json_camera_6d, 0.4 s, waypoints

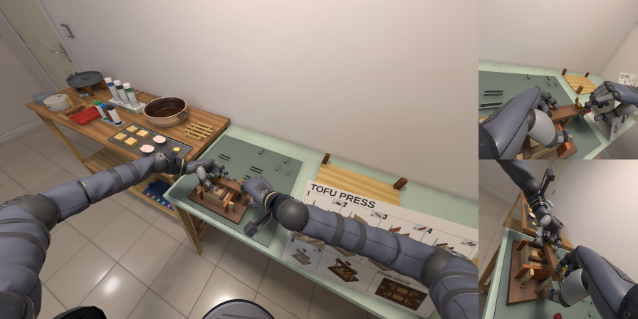R 25 127 625, -19 41 89, -48 -83 28, 24, tips 15 18 124, 15 72 125, 6 43 73, -10 41 66, -21 39 59. L -66 82 665, 70 72 4, -58 60 -54, 30, tips 15 -16 125, 15 -77 125, 7 -44 74, -9 -40 66, -26 -38 60. Base. Camera 1515, 0 -69 -72
{"right": {"position": [0.025, 0.127, 0.625], "rotation": [-0.856, 0.373, -0.357, -0.479, -0.833, 0.277], "gripper": 0.024, "thumb": [0.015, 0.018, 0.124], "index": [0.015, 0.072, 0.125], "middle": [0.006, 0.043, 0.073], "ring": [-0.010, 0.041, 0.066], "little": [-0.021, 0.039, 0.059]}, "left": {"position": [-0.066, 0.082, 0.665], "rotation": [0.415, -0.352, -0.839, -0.584, 0.603, -0.543], "gripper": 0.030, "thumb": [0.015, -0.016, 0.125], "index": [0.015, -0.077, 0.125], "middle": [0.007, -0.044, 0.074], "ring": [-0.009, -0.040, 0.066], "little": [-0.026, -0.038, 0.060]}, "base": [0.000, 0.000, 0.000]}

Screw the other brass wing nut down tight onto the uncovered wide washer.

{"right": {"position": [0.015, 0.108, 0.643], "rotation": [-0.855, 0.372, -0.362, -0.490, -0.807, 0.329], "gripper": 0.024, "thumb": [0.015, 0.019, 0.124], "index": [0.016, 0.073, 0.126], "middle": [0.006, 0.043, 0.074], "ring": [-0.010, 0.041, 0.066], "little": [-0.021, 0.039, 0.059]}, "left": {"position": [-0.065, 0.092, 0.670], "rotation": [0.402, -0.384, -0.831, -0.593, 0.582, -0.556], "gripper": 0.029, "thumb": [0.015, -0.016, 0.125], "index": [0.015, -0.077, 0.125], "middle": [0.007, -0.043, 0.074], "ring": [-0.009, -0.040, 0.068], "little": [-0.031, -0.039, 0.061]}, "base": [0.000, 0.000, 0.001]}
